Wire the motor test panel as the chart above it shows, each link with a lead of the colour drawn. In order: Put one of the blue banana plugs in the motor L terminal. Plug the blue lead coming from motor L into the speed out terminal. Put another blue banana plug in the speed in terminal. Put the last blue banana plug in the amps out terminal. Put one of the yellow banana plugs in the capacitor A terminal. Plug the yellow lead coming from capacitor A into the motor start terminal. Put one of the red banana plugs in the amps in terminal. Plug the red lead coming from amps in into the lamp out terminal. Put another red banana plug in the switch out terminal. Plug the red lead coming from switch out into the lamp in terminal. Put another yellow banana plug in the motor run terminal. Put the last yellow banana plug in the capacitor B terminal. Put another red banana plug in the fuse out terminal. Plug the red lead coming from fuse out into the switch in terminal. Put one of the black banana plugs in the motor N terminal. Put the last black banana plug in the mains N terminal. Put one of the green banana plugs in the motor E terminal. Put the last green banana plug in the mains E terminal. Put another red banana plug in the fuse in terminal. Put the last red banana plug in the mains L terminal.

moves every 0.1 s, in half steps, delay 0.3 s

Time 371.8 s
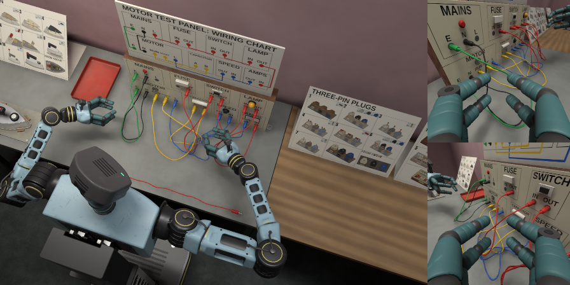C567 R511867415443529577580500559022t519481631i519519631m481519631r481480631e552830299 L413880447592529528529500404022t519519631i519481631m481481631r481519631e332885365

R376570488483458496500
R350584478480450494500
R330592467479444491500
R318592457482442488500e491592612
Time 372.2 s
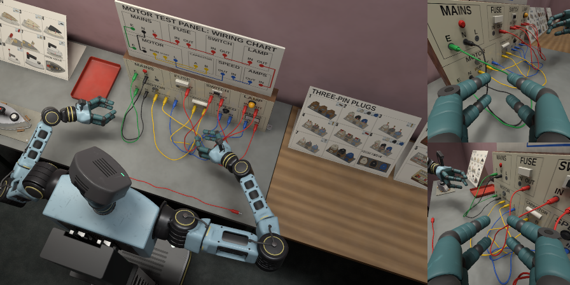C567 R500873414434533567572503569022t519481631i519519631m481519631r481480631e554833304 L413880447591529528529500404022t519519631i519481631m481481631r481519631e332885365

R311588449484444487500e472608616
R309578448490452486500e453616611
R308562453496460488500e433620605
R311542459502470489500e416618595
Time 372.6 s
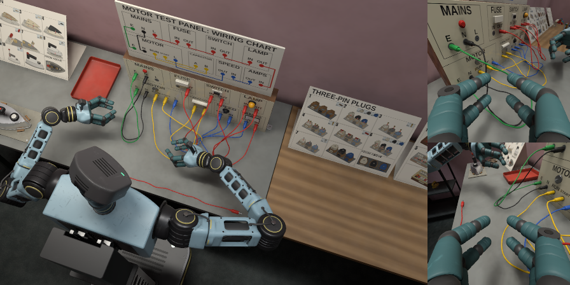C567 R470890408418543538546509588022t519481631i519519631m481519631r481480631e555844322 L413880447591529528529500404022t519519631i519481631m481481631r481519631e332885365

R319518469507482493500e402612579
R333494481511494498500e393600564
R351474490513502502500e393586549
R371460499513510506500e399572534
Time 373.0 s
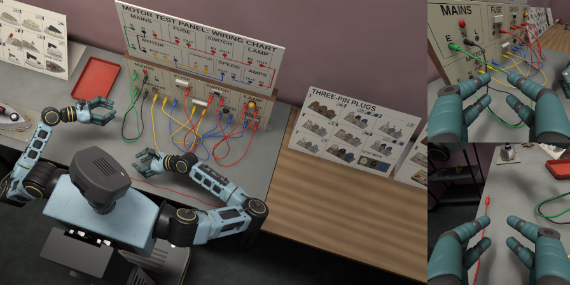C567 R437901400415549517524509597022t519480631i519519631m481519631r481480631e545865340 L413880447591529528529500404022t519519631i519481631m481481631r481519631e332885365

R397452504512514510500e411556523
R422454506509514511500e426542514
R449464505507510507500
R473478501504506505500
